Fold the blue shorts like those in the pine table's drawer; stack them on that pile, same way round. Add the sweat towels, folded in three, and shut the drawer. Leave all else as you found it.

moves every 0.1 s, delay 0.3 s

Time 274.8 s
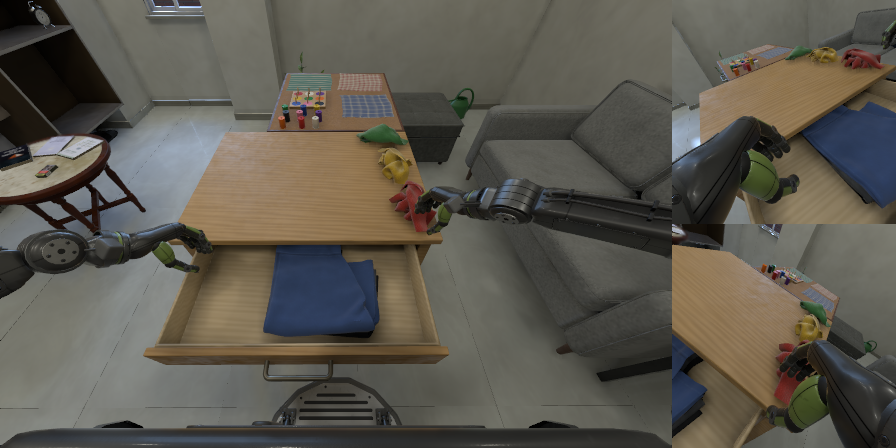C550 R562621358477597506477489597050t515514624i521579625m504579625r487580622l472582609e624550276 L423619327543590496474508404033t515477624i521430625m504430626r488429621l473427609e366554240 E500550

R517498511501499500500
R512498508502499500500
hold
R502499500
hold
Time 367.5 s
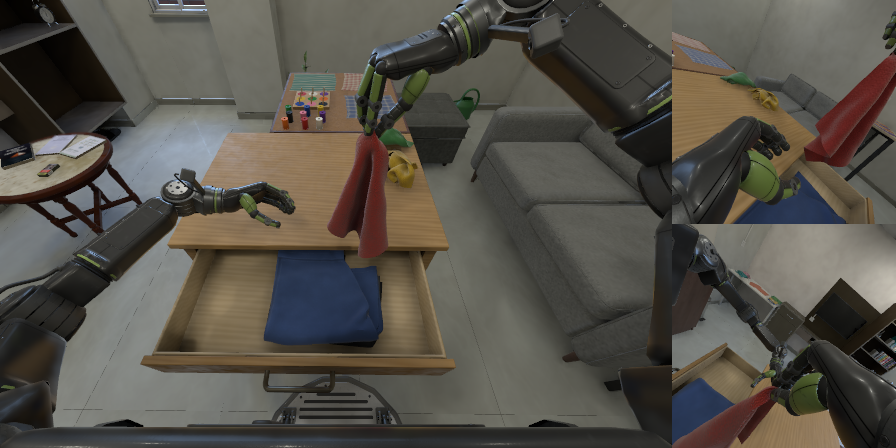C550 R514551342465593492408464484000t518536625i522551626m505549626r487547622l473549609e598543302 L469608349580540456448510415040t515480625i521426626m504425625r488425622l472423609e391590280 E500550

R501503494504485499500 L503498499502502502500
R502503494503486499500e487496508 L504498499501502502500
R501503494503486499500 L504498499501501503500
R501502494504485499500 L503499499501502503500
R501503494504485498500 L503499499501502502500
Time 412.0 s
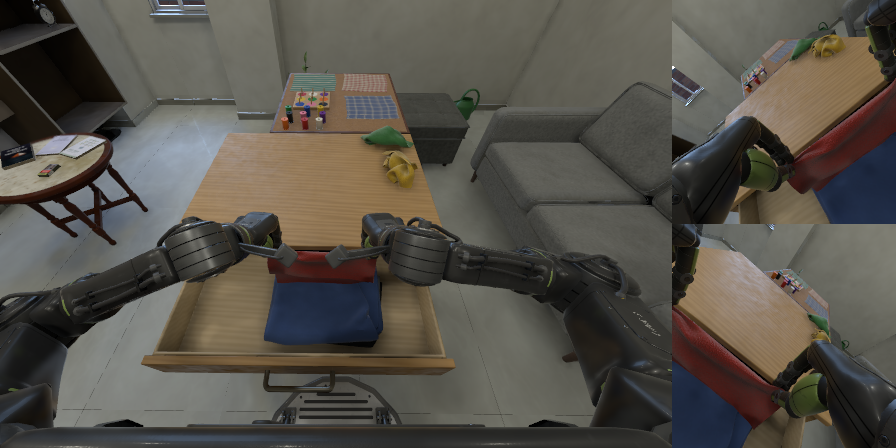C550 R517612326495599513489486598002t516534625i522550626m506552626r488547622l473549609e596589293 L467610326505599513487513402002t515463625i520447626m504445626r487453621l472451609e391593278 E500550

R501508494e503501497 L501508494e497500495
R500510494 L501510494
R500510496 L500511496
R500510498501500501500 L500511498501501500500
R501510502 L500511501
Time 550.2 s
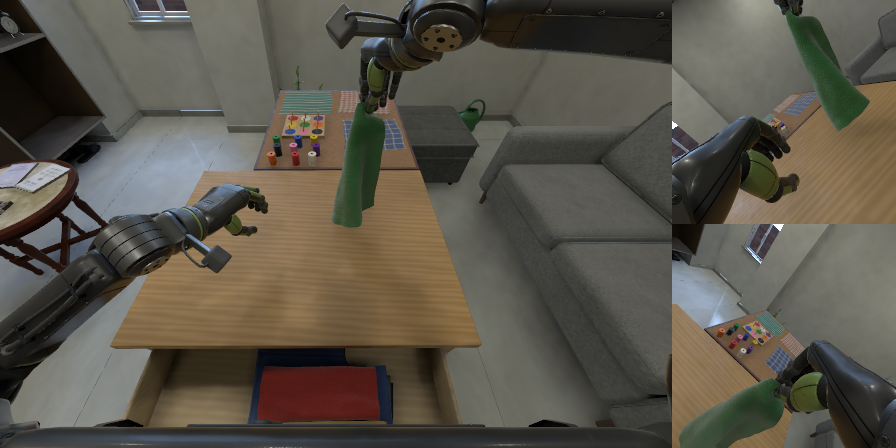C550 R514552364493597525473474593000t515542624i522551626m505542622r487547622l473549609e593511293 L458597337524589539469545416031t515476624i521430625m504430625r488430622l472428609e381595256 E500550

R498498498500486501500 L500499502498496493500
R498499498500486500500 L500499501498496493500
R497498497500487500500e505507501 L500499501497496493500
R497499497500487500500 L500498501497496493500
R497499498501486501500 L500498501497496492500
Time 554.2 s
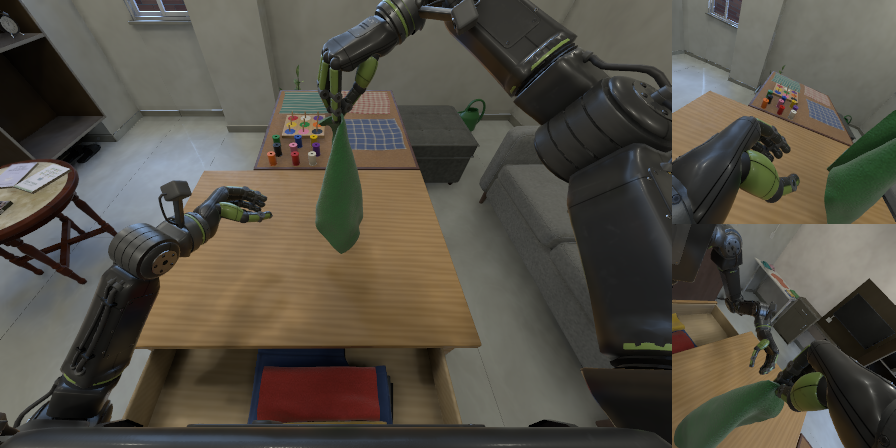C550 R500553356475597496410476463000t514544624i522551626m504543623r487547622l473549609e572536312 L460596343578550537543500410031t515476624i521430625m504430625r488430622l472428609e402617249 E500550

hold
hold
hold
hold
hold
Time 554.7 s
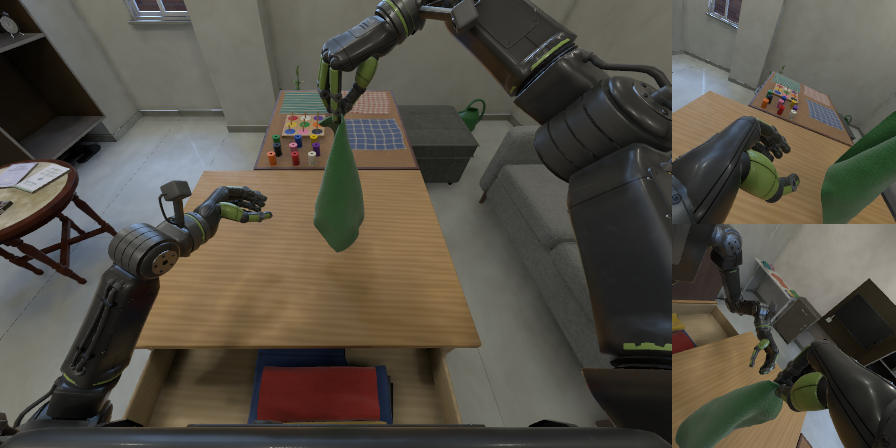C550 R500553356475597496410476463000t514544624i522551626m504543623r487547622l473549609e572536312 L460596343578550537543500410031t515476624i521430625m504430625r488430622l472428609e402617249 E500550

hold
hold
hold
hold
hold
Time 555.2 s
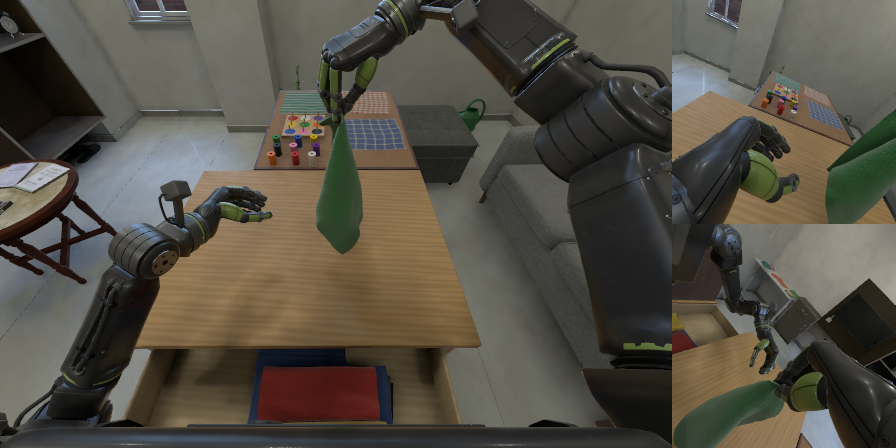C550 R500553356475597496410476463000t514544624i522551626m504543623r487547622l473549609e572536312 L460596343578550537543500410031t515476624i521430625m504430625r488430622l472428609e402617249 E500550

hold
hold
hold
hold
hold
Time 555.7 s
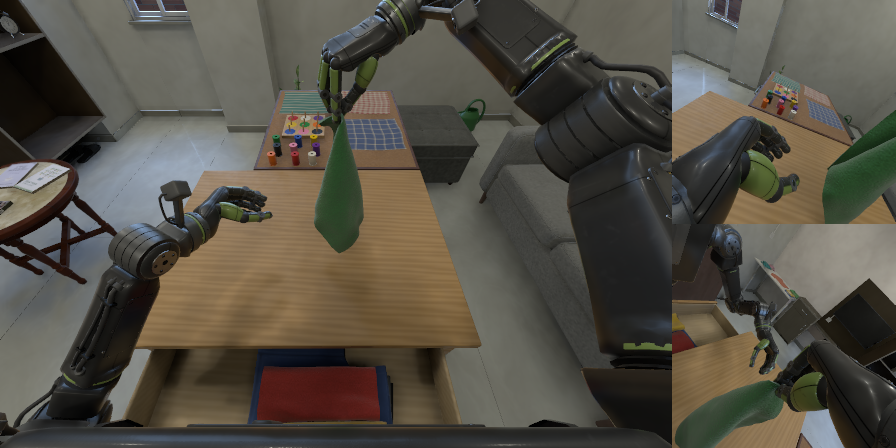C550 R500553356475597496410476463000t514544624i522551626m504543623r487547622l473549609e572536312 L460596343578550537543500410031t515476624i521430625m504430625r488430622l472428609e402617249 E500550

L503500503500502500500
L505502508500504500500
L508504514500507500500
L510506518500509500500
L510506520500510500500
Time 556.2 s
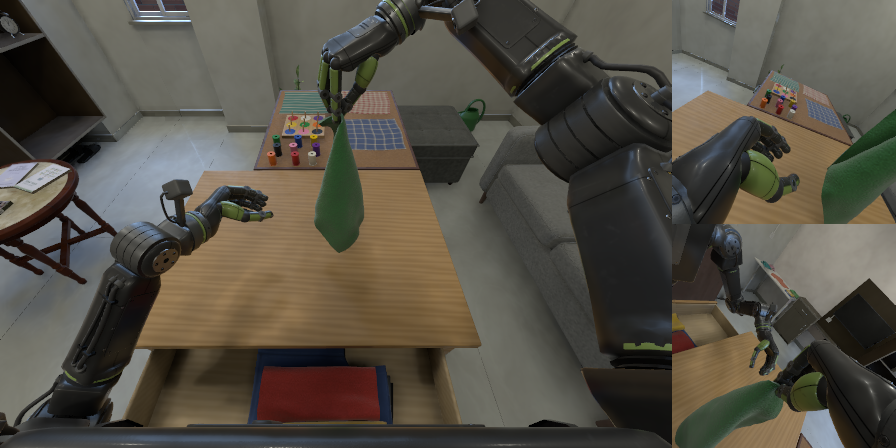C550 R500553356475597496410476463000t514544624i522551626m504543623r487547622l473549609e572536312 L461596345579550535540500408031t515476624i521430625m504430625r488430622l472428609e402617251 E500550

L510506520500510500500
L511506520500510501500
L511506520500509501500
L510505518500509500500
L509504515500508500500
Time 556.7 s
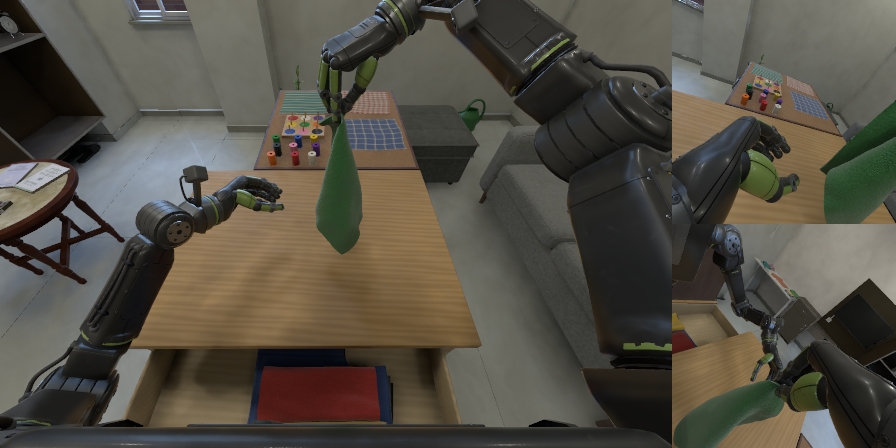C550 R500553356475597496410476463000t514544624i522551626m504543623r487547622l473549609e572536312 L467600355584550519523500403031t515476624i521430625m504430625r488430622l472428609e401613261 E500550

R501499498 L506503511500505500500
L504502507500503500500
L503500503
hold
hold
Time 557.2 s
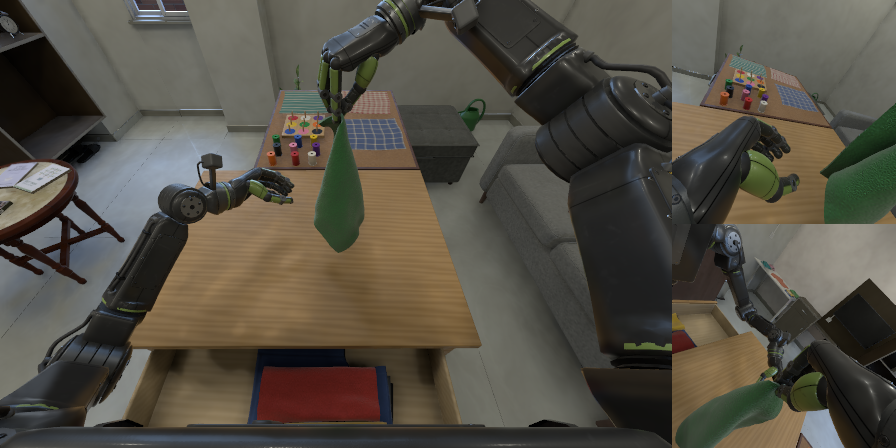C550 R500553356475597496410476463000t514544624i522551626m504543623r487547622l473549609e572536312 L471603363586550508510500401031t515476624i521430625m504430625r488430622l472428609e403610270 E500550

hold
hold
hold
hold
hold
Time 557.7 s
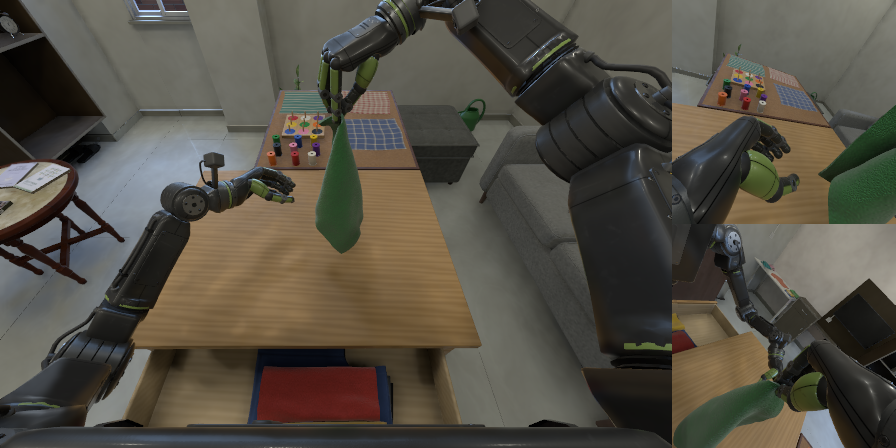C550 R501553356475597496410476463000t514544624i522551626m504543623r487547622l473549609e572536312 L471603363586550508510500400031t515476624i521430625m504430625r488430622l472428609e404610270 E500550

L502499501500504499500
L504500503500507498500
L507501505500510497500
L509502506500512497500
L511502506500512497500
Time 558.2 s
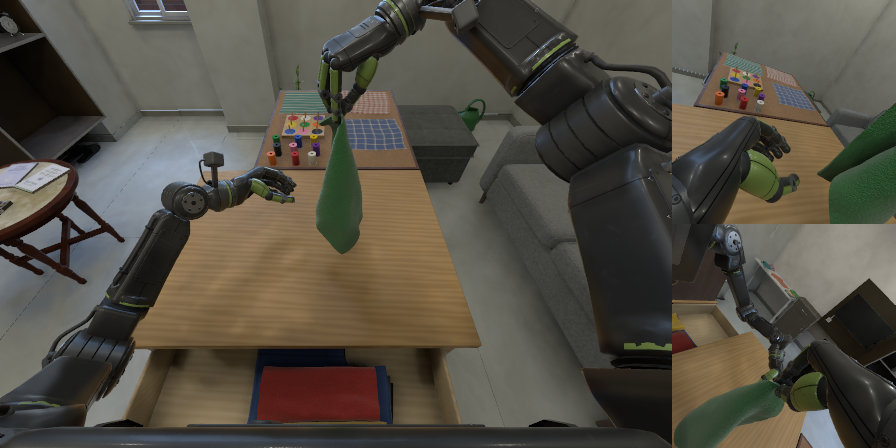C550 R500553356475597496410476463000t514544624i522551626m504543623r487547622l473549609e572536312 L472603364587549504505499400031t515476624i521430625m504430625r488430622l472428609e404610272 E500550

L512502505500511497500
L513502504500511497500
L513501503500510497500
L513502503499509497500
L514503502499508497500
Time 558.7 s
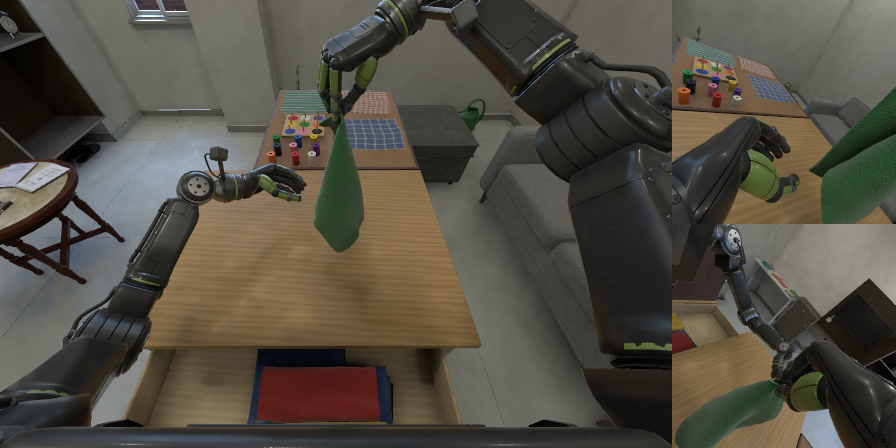C550 R500553356475597496410476463000t514544624i522551626m504543623r487547622l473549609e572536312 L478605366588544484482500402031t515476624i521430625m504430625r488430622l472428609e410608280 E500550

L514503501500507498500
L515503500500507499500
L516504499500507498500
L517504498500506498500
L517504497500504499500
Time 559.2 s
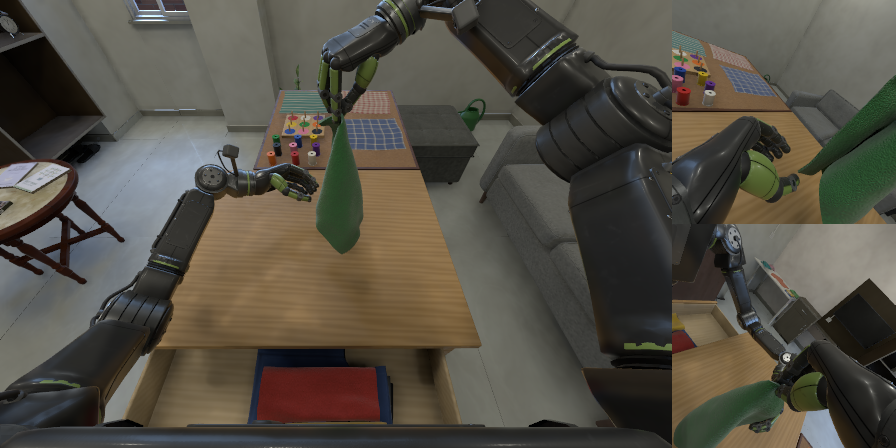C550 R500553356475597496410476463000t514544624i522551626m504543623r487547622l473549609e572536312 L486607367587539469466500406031t515476624i521430625m504430625r488430622l472428609e417606286 E500550

L517504497
L517504497
L518503498
L516503498
L513503498
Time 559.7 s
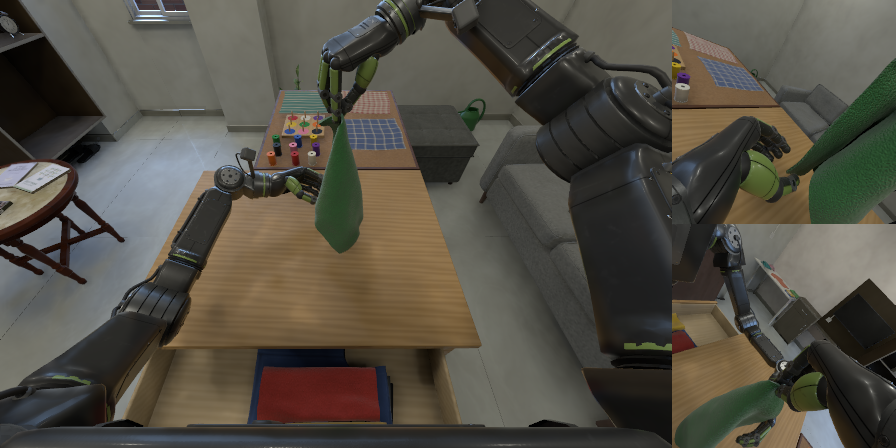C550 R500553356475597496410476463000t514544624i522551626m504543623r487547622l473549609e572536312 L495609366585538464461500408031t515476624i521430625m504430625r488430622l472428609e423607289 E500550

L510501498
L507500499
L504500499
hold
hold
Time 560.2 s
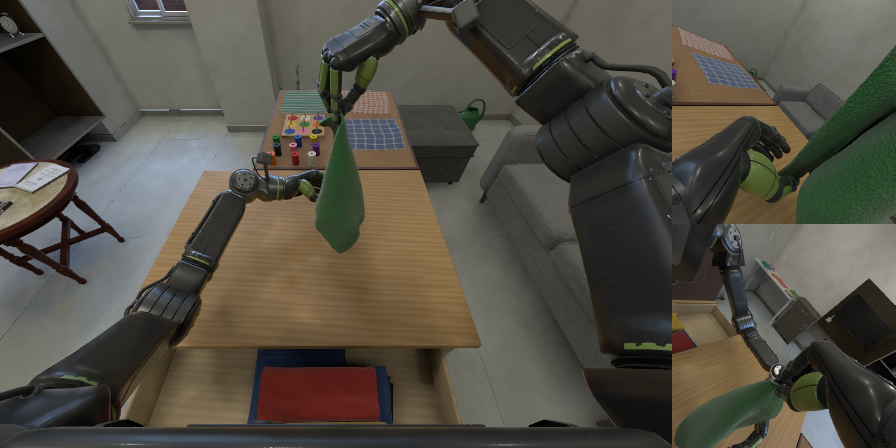C550 R500553356475597496410476463000t514544624i522551626m504543623r487547622l473549609e572536312 L501611365586538464461500408031t515476624i521430625m504430625r488430622l472428609e426608289 E500550

hold
hold
hold
hold
hold
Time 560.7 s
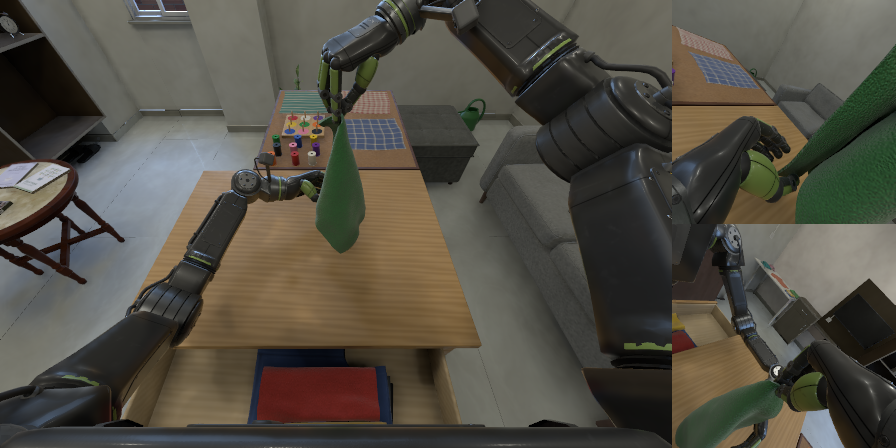C550 R500553356475597496410476463000t514544624i522551626m504543623r487547622l473549609e572536312 L501611365586538464462500408031t515476624i521430625m504430625r488430622l472428609e427608289 E500550

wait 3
L501498498t500494500i500504500m500504500r500505500l500505500
L502498497
L502499496t500495500i500504500m500505500r500505500l500505500
L502499496t500495500i500504500m500505500r500505500l500505500
L502498496i500504500m500505500r500505500l500505500
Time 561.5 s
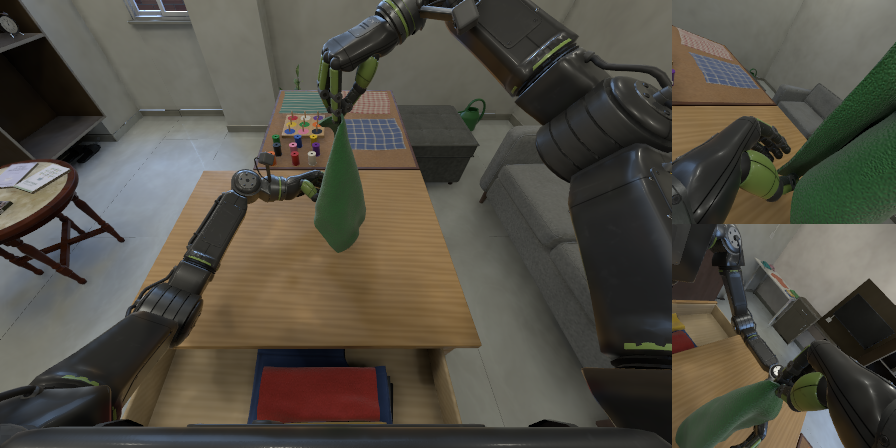C550 R500553356475597496410476463000t514544624i522551626m504543623r487547622l473549609e572536312 L501611365586538464461500408024t515472625i521433625m504433625r488434622l472432609e427608289 E500550

L502498496t500496500i500504500m500505500r500505500l500505500
Lt499495500i500504500m500505500r500505500l500505500
Li500504500m500505500r500505500l500505500
Lt500495500i500505500m500505500r500505500l500505500
Lt500495500i500505500m500505500r500506500l500505500
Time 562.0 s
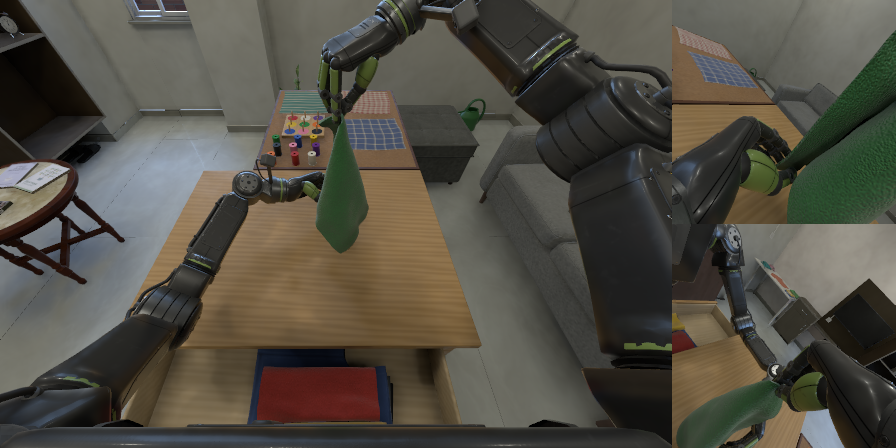C550 R500553356475597496410476463000t514544624i522551626m504543623r487547622l473549609e572536312 L502611363586538464462500408010t515465625i521439625m504441625r488441622l472440609e426609288 E500550

Lt500495500i500505500m500505500r500506500l501505500
Lt500493500i500506500m500505500r500506500l501505500
Lt500492499i500507499m500506499r500505500l500505500
Lt500496499i500508499m500507499
Lt501488496m501505497l500502500
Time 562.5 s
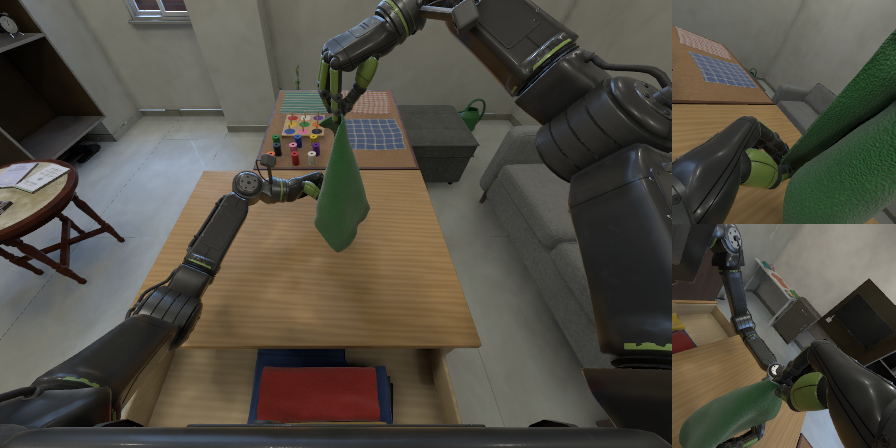C550 R500553356475597496410476463000t514544624i522551626m504543623r487547622l473549609e572536312 L502611364586538464462500408002t515462626i521444626m504446627r488450622l472448609e426609288 E500550

Lt502473490i499515495m501508496
Lt504458482i498520491m501511494
Lt505455477i497522489m501512493
Lt505456478
Lt505457478m503511494
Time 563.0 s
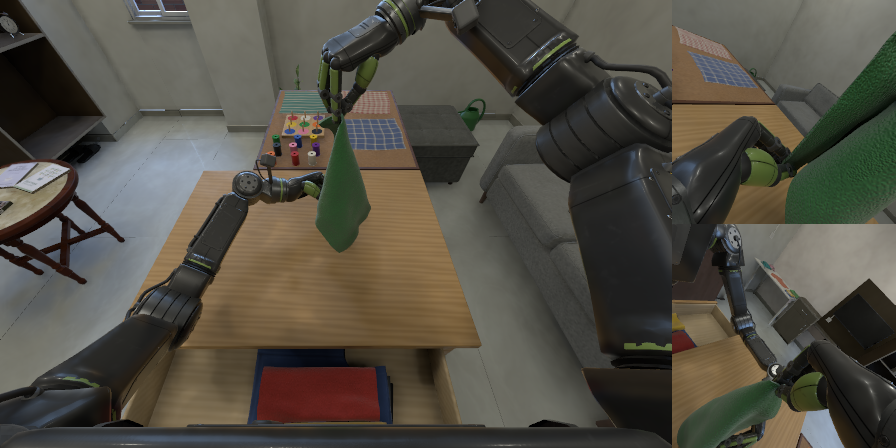C550 R500553356475597496410476463000t514544624i522551626m504543623r487547622l473549609e572536312 L502611364586538464462500408000t516462626i522447626m503450626r488453622l472451609e426609288 E500550

hold
hold
hold
hold
hold
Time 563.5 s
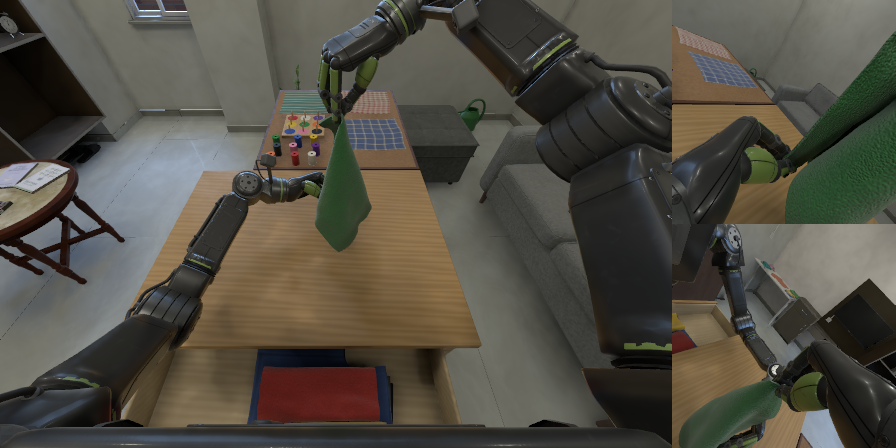C550 R500553356475597496410476463000t514544624i522551626m504543623r487547622l473549609e572536312 L502611364586538464462500408000t519459626i522444627m508449626r488453622l472451609e426609288 E500550

hold
hold
hold
hold
hold
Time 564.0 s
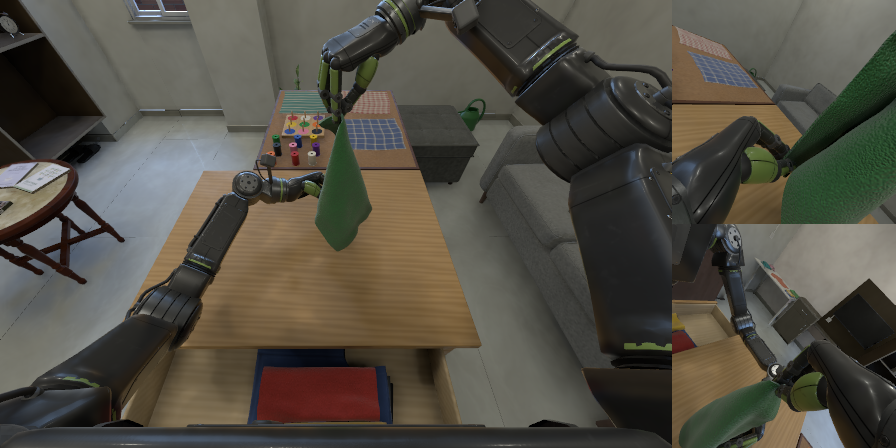C550 R500553356475597496410476463000t514544624i522551626m504543623r487547622l473549609e572536312 L502611364586538464462500408000t519459626i522444627m508449626r488453622l472451609e426609288 E500550

hold
hold
hold
hold
hold
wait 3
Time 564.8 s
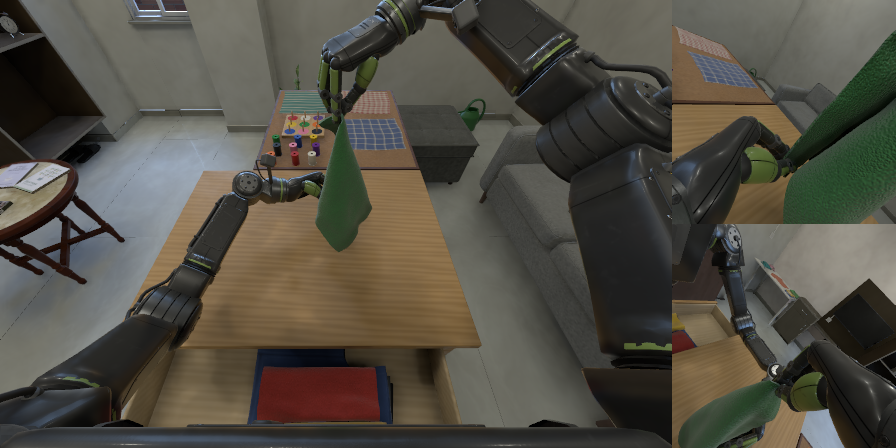C550 R500553356475597496410476463000t514544624i522551626m504543623r487547622l473549609e572536312 L502611364586538464462500408000t519459626i522444627m508449626r488453622l472451609e426609288 E500550

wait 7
R503498498500501500500 L495497497501500502500
R505498497499502501500 L490495496502499505500e486495500
R508497495499502501500 L483492495502498508500
R509497494499503502500e515500496 L479490494503498510500
R509497494499504502500 L477489493503498511500
R510498495499504502500 L478489493503497511500
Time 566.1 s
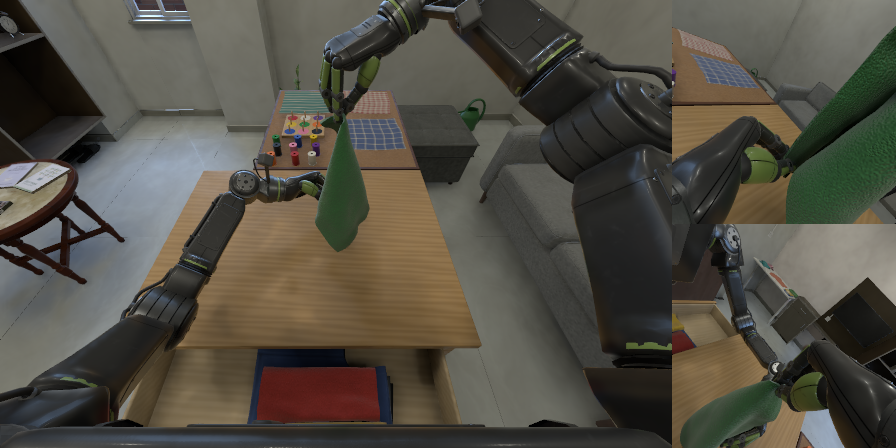C550 R502552355475597496410475465000t514544624i522551626m504543623r487547622l473549609e575537311 L499610363584543466463500407000t519459626i522444627m508449626r488453622l472451609e421607287 E500550

R509499495499504502500 L478488493503497511500
R508499495499504502500 L479487493503498511500
R508499495499504502500 L479486493503498511500
R508500495499504502500 L480486493503497511500
R508501495499503502500 L480485493503497511500
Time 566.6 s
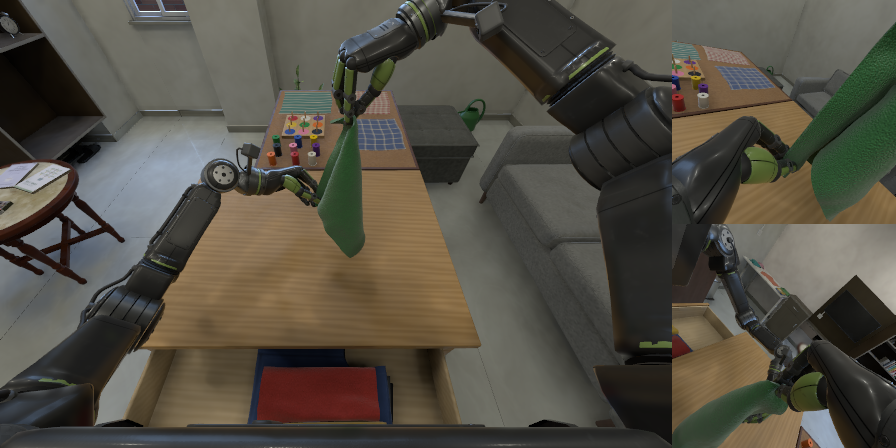C550 R506552353471596496408471472000t514544624i522551626m504543623r487547622l473549609e584538308 L487605360575560473468498405000t519459626i522444627m508449626r488453622l472451609e409602286 E500550

R507502495499503502500 L481484493503498511500
R507503496499504502500 L481483493503498511500
R506505496499504501500 L482483493503498511500
R505505496499504501500 L483482492503497511500
R504506496499504502500 L483481492503497511500
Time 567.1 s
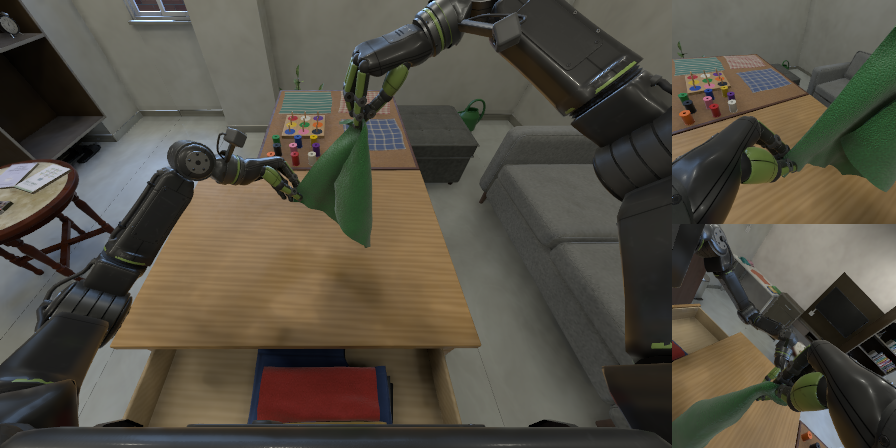C550 R510553351467595497408467479000t514543624i522551626m504543623r487547622l473549609e591541306 L475598357562576481473498404000t519459626i522444627m508449627r488453622l472451609e400595285 E500550

R502506496499504502500 L484481492503498511500
R502506496500504502500 L485480493503498512500
R501507496499504502500 L485479492503497512500
R501508496499504502500 L486479492503497511500
R501509496499504502500 L487479492503497511500
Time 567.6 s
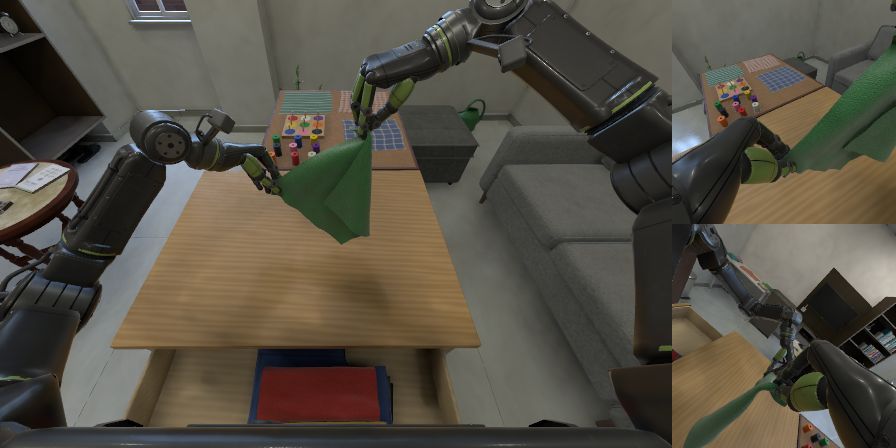C550 R512556350465594498407465487000t514543624i522551626m504543623r487547622l473549609e597544303 L465589354546588488478498402000t519459626i522444627m508449627r488453622l472451609e394586287 E500550

R501509496499504502500e509504494 L488478492503498512500
R500510496499504502500 L490477492502498511500
R499510496500504502500 L491476493502497510500
R498512497499504502500 L492476493503497511500
R497512497499503502500 L493476493503498511500
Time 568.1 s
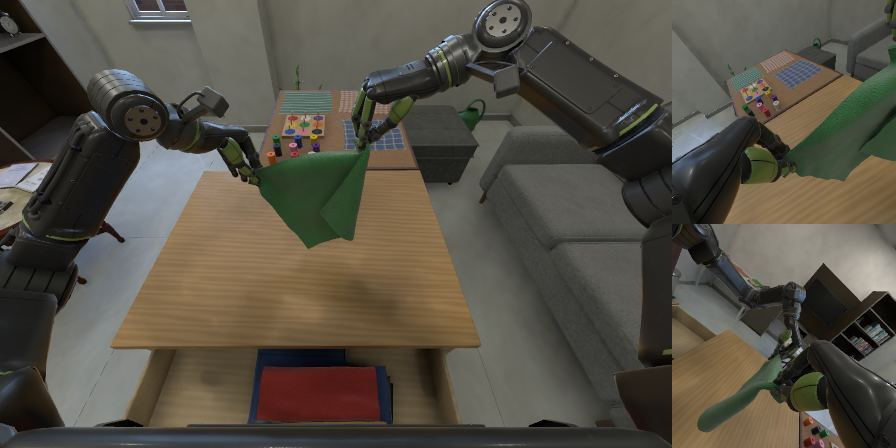C550 R512562348461592499408461494000t514543624i522551626m504543623r487547622l473549609e602547300 L457578350526596496484500401000t519459626i522444627m508449627r488453622l472451609e392576290 E500550

R496512497499503501500 L494478493502498509500e498477506
R496510497500503501500 L495481494502498507500e496475503
R497508498500502501500 L496485495502499506500e496480501
R497506498500501501500 L498488496501499504500e499485502
Le501492502
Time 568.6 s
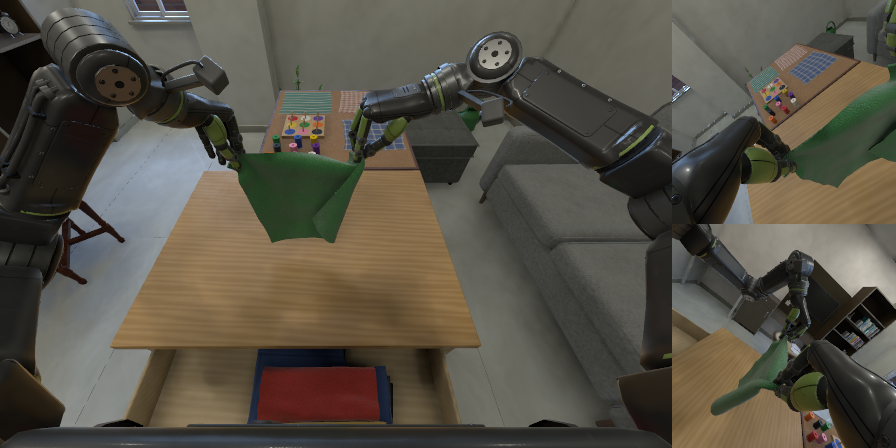C550 R510569347459591501409459501000t514543624i522551626m504543623r487547622l473549609e604551298 L452566347508600502489503401000t519459626i522444627m508449627r488453622l472451609e391565293 E500550

hold
hold
hold
hold
hold
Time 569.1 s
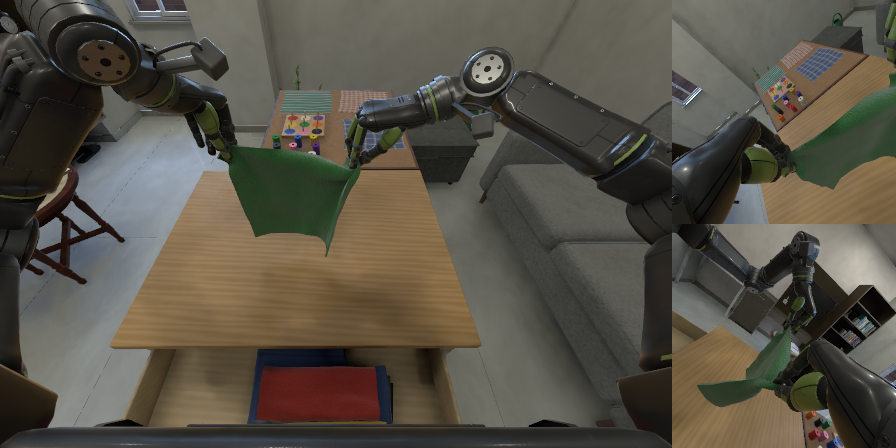C550 R509570347458591501409458502000t514543624i522551626m504543623r487547622l473549609e604552298 L451563346504600503490503401000t519459626i522444627m508449627r488453622l472451609e391560294 E500550

hold
hold
hold
hold
hold
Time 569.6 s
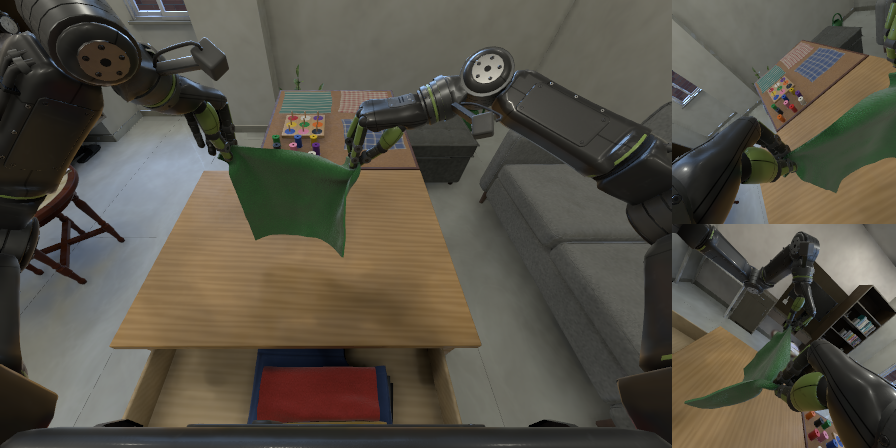C550 R509570347458591501409458502000t514543624i522551626m504543623r487547622l473549609e604552298 L451563346504600502490503401000t519459626i522444627m508449627r488453622l472451609e391561294 E500550

hold
hold
hold
hold
hold
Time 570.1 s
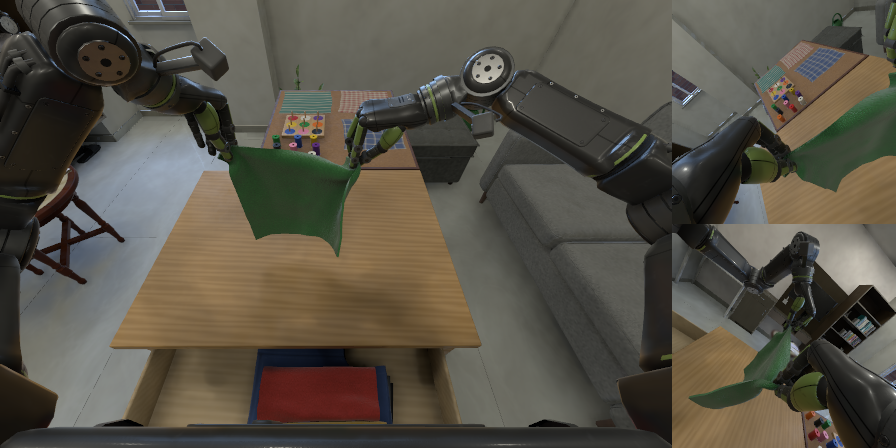C550 R509570347458591501409458502000t514543624i522551626m504543623r487547622l473549609e604552298 L452563346504600502490503401000t519459626i522444627m508449627r488453622l472451609e391561294 E500550

hold
hold
hold
hold
hold
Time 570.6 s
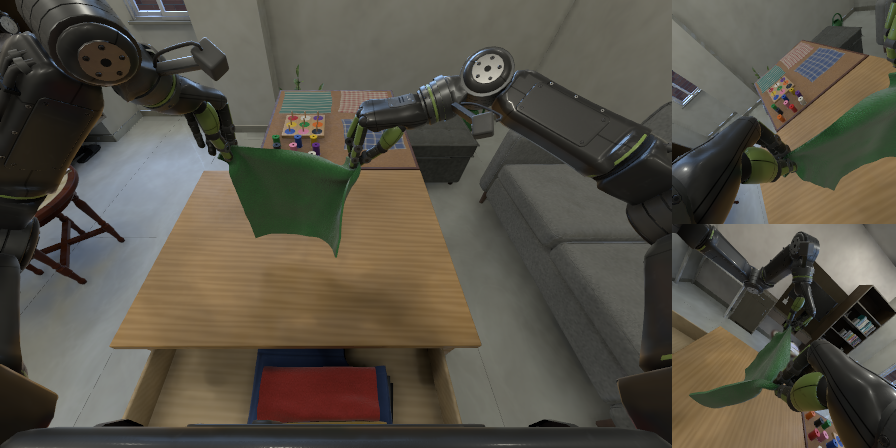C550 R509570347458591501409458502000t514543624i522551626m504543623r487547622l473549609e604552298 L452563346504600502490503401000t519459626i522444627m508449627r488453622l472451609e391561294 E500550

hold
hold
hold
hold
hold
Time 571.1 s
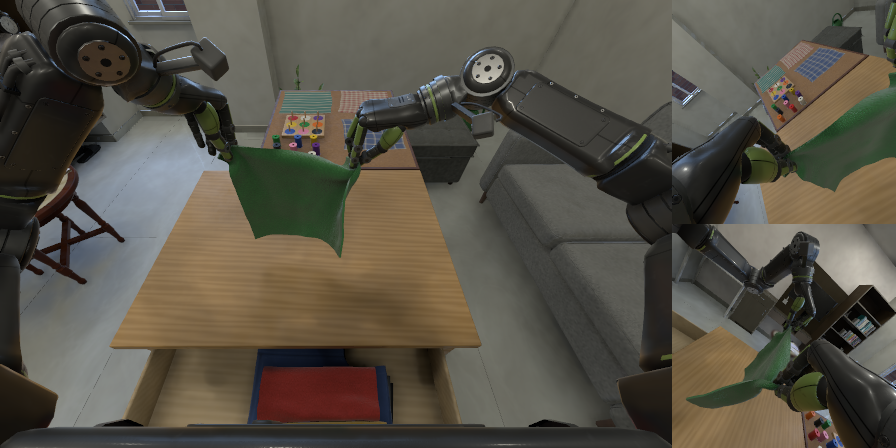C550 R509570347458591501409458502000t514543624i522551626m504543623r487547622l473549609e604552298 L452563346504600502490503401000t519459626i522444627m508449627r488453622l472451609e391561294 E500550

hold
hold
hold
hold
hold
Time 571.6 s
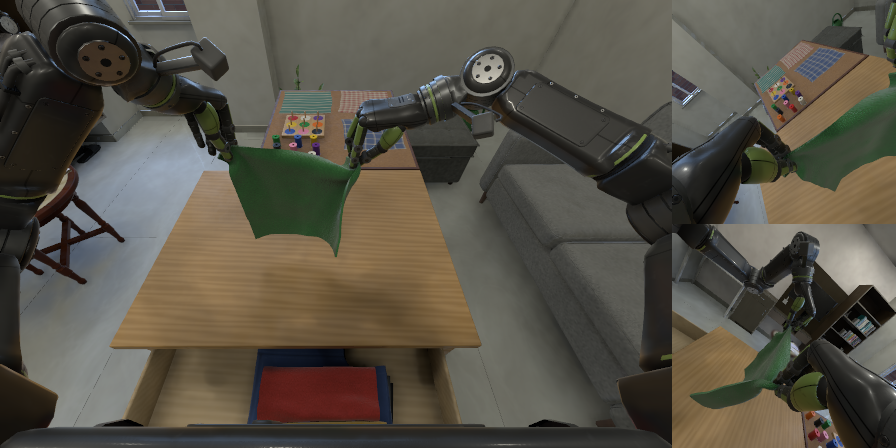C550 R509570347458591501409458502000t514543624i522551626m504543623r487547622l473549609e604552298 L451563346504600502490503401000t519459626i522444627m508449627r488453622l472451609e391561294 E500550

hold
hold
hold
hold
hold
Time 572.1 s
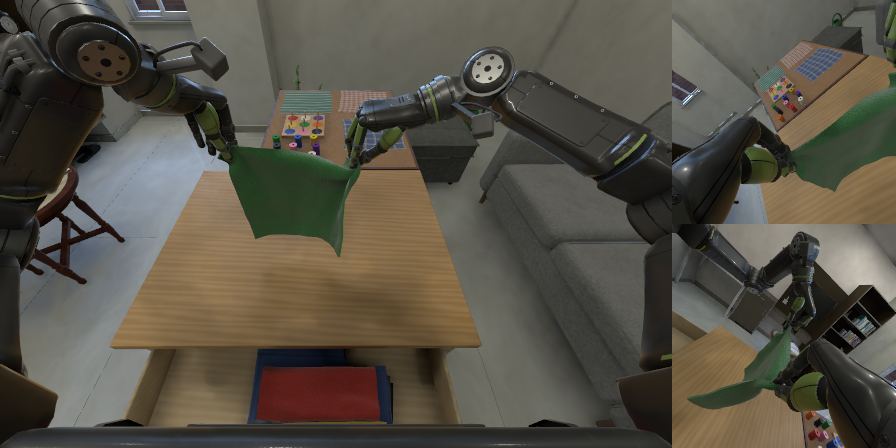C550 R509570347458591501409458502000t514543624i522551626m504543623r487547622l473549609e604552298 L451563346504600502490503401000t519459626i522444627m508449627r488453622l472451609e391561294 E500550

hold
R501500495501500500500 L500500496
R501501491502498500500 L500502492499500501500e495495496
R500503486504496500500 L500504487497500501500e493490494
R500504482506495501500 L499505484496500500500e490490491
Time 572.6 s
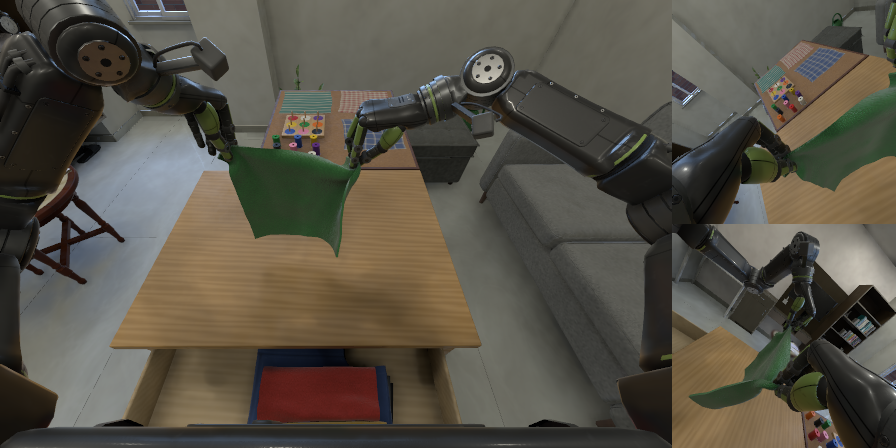C550 R509571346458591502409458501000t514543624i522551626m504543623r487547622l473549609e605552297 L451563346504600502490503401000t519459626i522444627m508449627r488453622l472451609e391561294 E500550

R501505481507495501500 L499506482496500500500e491491491
R501505482506495501500 L500506482496500500500e493496493
R500506482506495501500 L500507483496500500500e496499495
R501507482506495501500 L500508484496500501500e495501495
R501506483506495501500 L500507484497500501500e495496494
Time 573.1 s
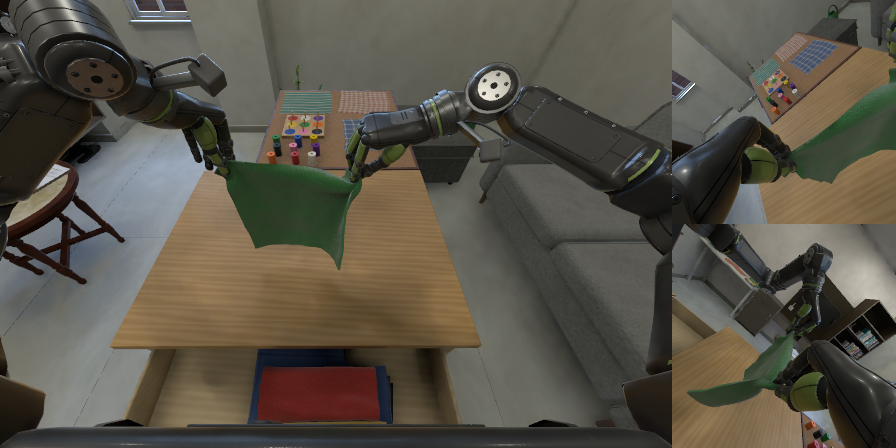C550 R509573338457590507410457490000t514543624i522551626m504543623r487547622l473549609e609555294 L451567338503600496489497401000t519459626i522444627m508449627r488453622l472451609e386557290 E500550

R501507483506495501500 L500507483497499500500e493495492
R500507482507495501500 L500507483497500500500e493496492
R501507482507495502500 L500508483497500500500
R501507483507495502500 L500508484497500500500
R501507483506496502500e508505490 L500508484497500500500
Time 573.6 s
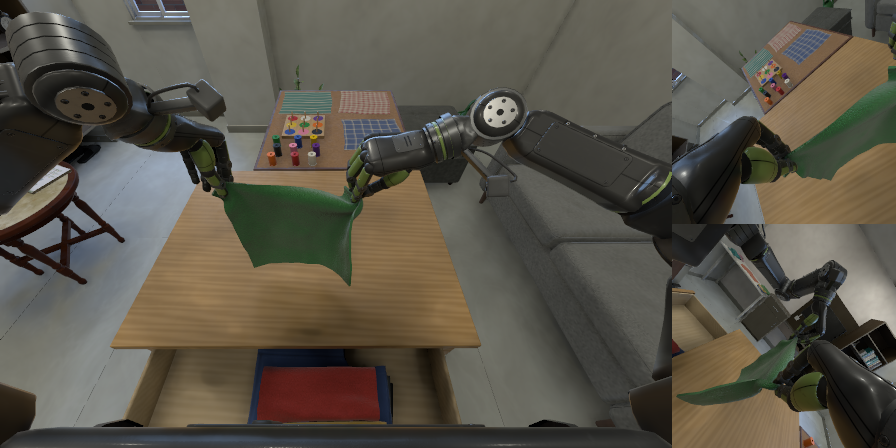C550 R509577330454588514412458477000t514544624i522551626m504543623r487547622l473549609e613558290 L451571329502599490490490401000t519459626i522444627m508449627r488453622l472451609e383555286 E500550

R501508483506495503500e508503490 L500508484497500501500
R501509484507495503500e507507490 L501509484497500501500
R501509485506496503500e505510491 L501509486497500500500
R501507487505496503500e505506492 L500506488
R500505490504497502500e504505494 L500505490499500500500
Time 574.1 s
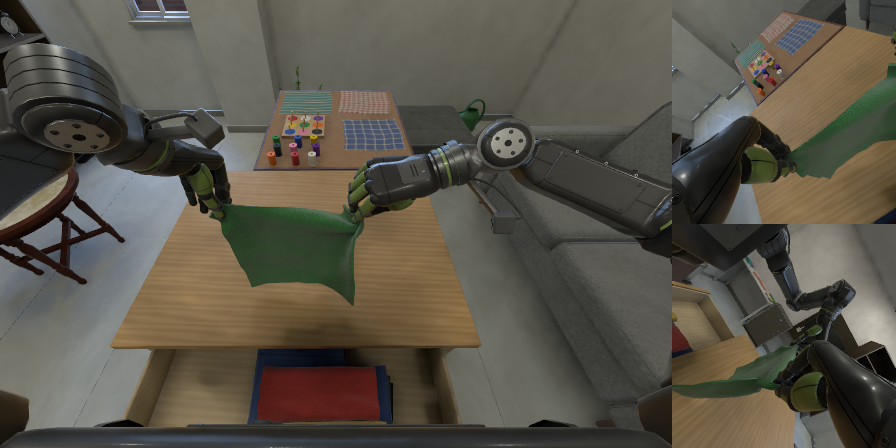C550 R510582321448583521417457464000t514544624i522551626m504543623r487547622l473549609e617561285 L451577321501599485490485402000t519459626i522445627m508449627r488453622l472451609e381556283 E500550

R500503493503498501500 L500503493
R500501496 L500501496499500500500
hold
hold
hold
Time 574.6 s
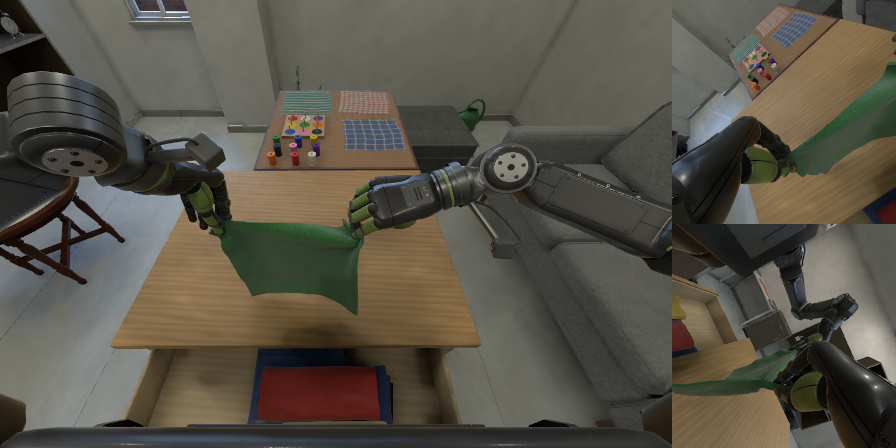C550 R510585317445580524420457458000t514544624i522551626m504543623r487547622l473549609e619564282 L451579317502598483490483402000t519459626i522445627m508449627r488453622l472451609e379557281 E500550

hold
hold
hold
R500499499
hold
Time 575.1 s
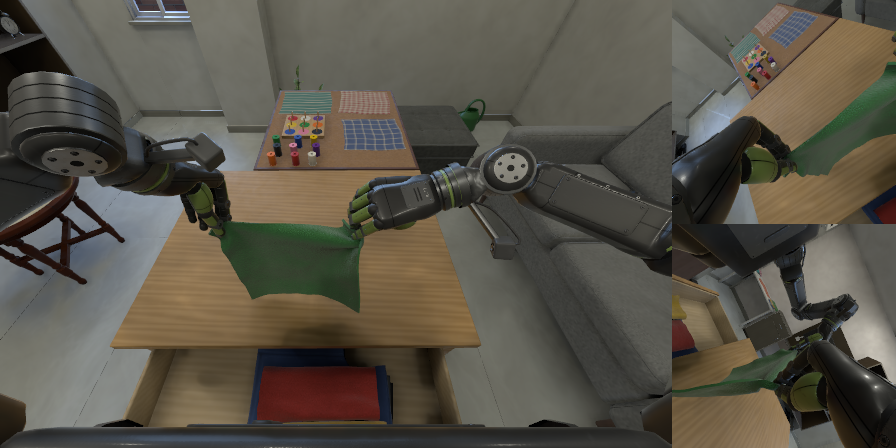C550 R509585317445580523420457458000t514544624i522551626m504543623r487547622l473549609e619564282 L451579317502598482490483402000t519459626i522445627m508449627r488453622l472451609e379557281 E500550

hold
hold
hold
hold
hold
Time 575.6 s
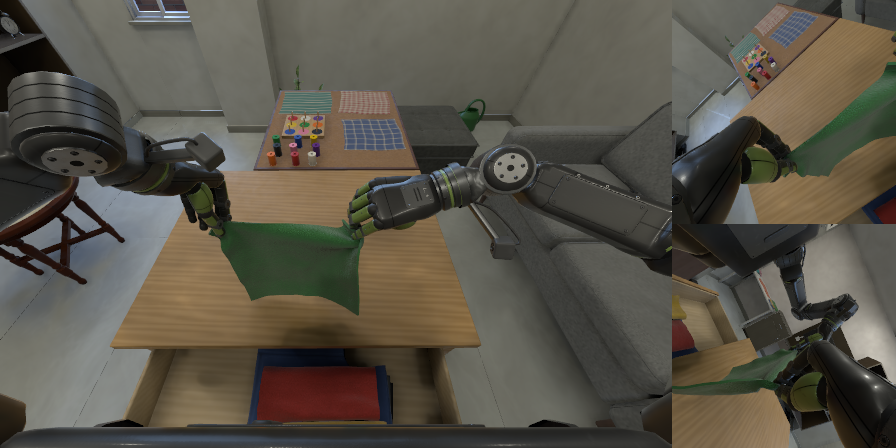C550 R509585317445580523420457458000t514544624i522551626m504543623r487547622l473549609e619564282 L451579317502598482490483402000t519459626i522445627m508449627r488453622l472451609e379557281 E500550

hold
hold
hold
R500503500501500500500 L500503501
R500507502501500501500 L500507503
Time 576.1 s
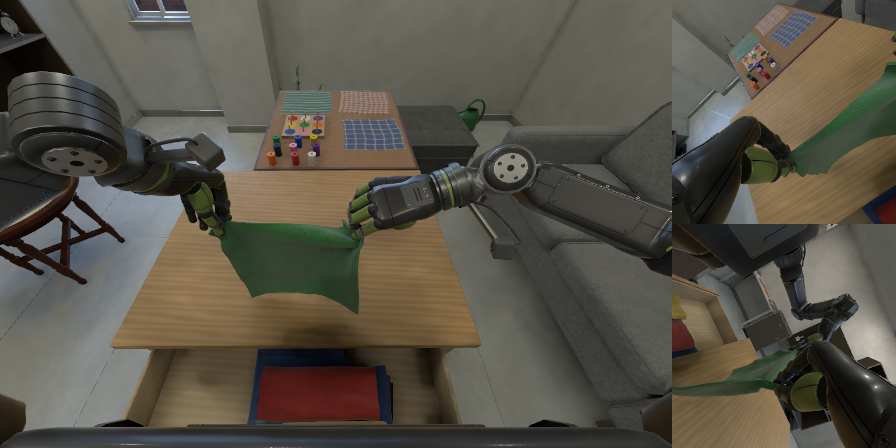C550 R509584317445580523420457458000t514544624i522551626m504543623r487547622l473549609e619564282 L451579317502598482490483402000t519459626i522445627m508449627r488453622l472451609e379557281 E500550

R500512505501500501500 L500512506
R501515507502500501500 L500515509
R501516508502501501500 L499516510
R500514509501501501500 L500514510
R500513509500501501500 L500513511
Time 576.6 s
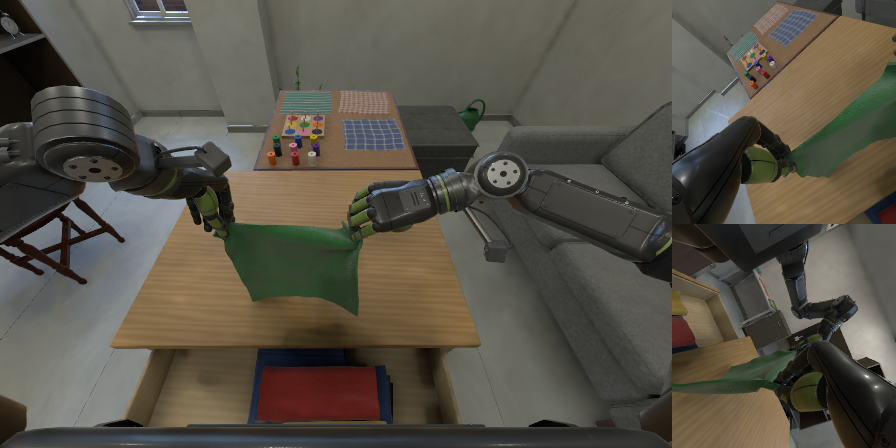C550 R509590319444579525421457457000t514544624i522551626m504544623r487547622l473549609e618567282 L451585320502598482490482402000t519459626i522445627m508449627r488453622l472451609e379560281 E500550

R500512510500501501500 L500512512501499500500
R500511512500501501500 L500512513502500500500
R500510513499501501500 L500512514503500500500
R500510513499502500500 L500511514503500500500
R500510513499502500500e495503505 L500511514503500500500
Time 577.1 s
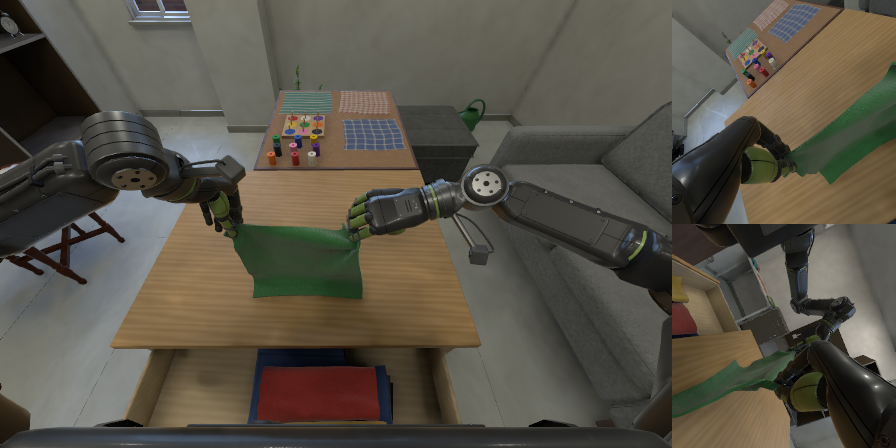C550 R509597325443578527421456458000t514544624i522551626m504544623r487547622l473549609e616572282 L451592327502599483490484402000t519459626i522445627m508449627r488453622l472451609e380563281 E500550

R500510513499502500500e494503506 L500511514503500500500
R500509514499502501500e493506506 L499511515
R501510514498502500500e493507505 L500511515502500500500
R501510513498502500500e493506505 L500511514503500500500
R500510513e493505505 L500511513
